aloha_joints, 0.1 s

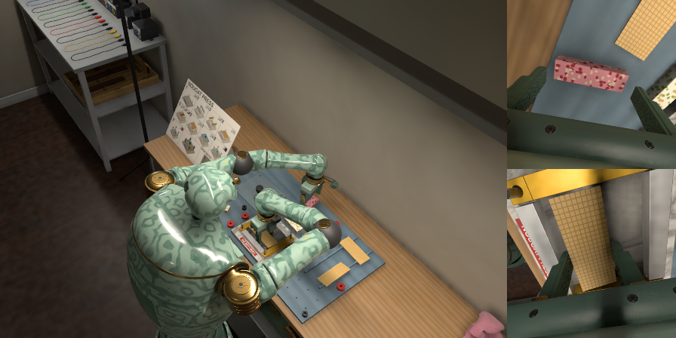R joints 107 6 -109 107 117 -84 33, 372 27 915, 0 0 -100, 100 0 0, 49. L joints 95 -1 -94 35 123 -102 -7, 632 60 923, 0 0 -100, -97 -26 0, 110. Torso joints 301. Base. Camera -317 -775 2354, 43 55 -71, 80 -59 2
[1.658, -0.020, -1.645, 0.616, 2.150, -1.786, -0.114, 1.00, 1.872, 0.102, -1.896, 1.867, 2.046, -1.464, 0.582, 0.45, 0.301, 0.000, 0.000, 0.000]

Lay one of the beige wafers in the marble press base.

[1.658, -0.019, -1.645, 0.618, 2.150, -1.786, -0.113, 1.00, 1.855, 0.098, -1.907, 1.864, 2.023, -1.454, 0.584, 0.51, 0.301, 0.000, 0.000, 0.000]
